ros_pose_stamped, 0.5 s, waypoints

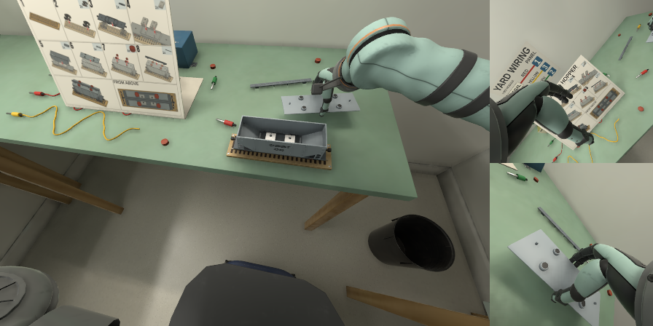R 623 -86 857, 1 0 -100, 98 22 1, 61, tips 13 3 105, 18 76 105, 3 77 106. L 455 433 1148, 0 -1 -100, -100 10 0, 72, tips 13 3 104, 17 -82 105, 3 -82 105. Base. Camera 228 17 1200, 47 14 -87, 18 -98 -6
right_pose: {position: {x: 0.6226, y: -0.0863, z: 0.8572}, orientation: {x: 0.624, y: 0.781, z: 0.004, w: 0.005}}
right_gripper: {position: 0.0607}
right_thumb: {thumb_x: 0.0128, thumb_y: 0.0034, thumb_z: 0.1046}
right_index: {index_x: 0.0177, index_y: 0.0765, index_z: 0.1053}
right_middle: {middle_x: 0.0033, middle_y: 0.0770, middle_z: 0.1056}
left_pose: {position: {x: 0.4548, y: 0.4334, z: 1.1477}, orientation: {x: 0.671, y: -0.741, z: 0.001, w: 0.002}}
left_gripper: {position: 0.0722}
left_thumb: {thumb_x: 0.0127, thumb_y: 0.0031, thumb_z: 0.1043}
left_index: {index_x: 0.0174, index_y: -0.0817, index_z: 0.1053}
left_middle: {middle_x: 0.0029, middle_y: -0.0817, middle_z: 0.1052}
base: {forward: 0.0000, left: 0.0000, turn_left: 0.000}

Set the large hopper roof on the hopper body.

right_pose: {position: {x: 0.5741, y: -0.0522, z: 0.9392}, orientation: {x: 0.666, y: 0.746, z: 0.004, w: 0.006}}
right_gripper: {position: 0.0460}
right_thumb: {thumb_x: 0.0137, thumb_y: 0.0250, thumb_z: 0.1032}
right_index: {index_x: 0.0169, index_y: 0.0626, index_z: 0.1054}
right_middle: {middle_x: 0.0034, middle_y: 0.0692, middle_z: 0.1052}
left_pose: {position: {x: 0.4548, y: 0.4336, z: 1.1475}, orientation: {x: 0.671, y: -0.742, z: 0.002, w: 0.002}}
left_gripper: {position: 0.0726}
left_thumb: {thumb_x: 0.0131, thumb_y: 0.0040, thumb_z: 0.1044}
left_index: {index_x: 0.0173, index_y: -0.0820, index_z: 0.1052}
left_middle: {middle_x: 0.0030, middle_y: -0.0822, middle_z: 0.1051}
base: {forward: -0.0002, left: 0.0001, turn_left: 0.000}
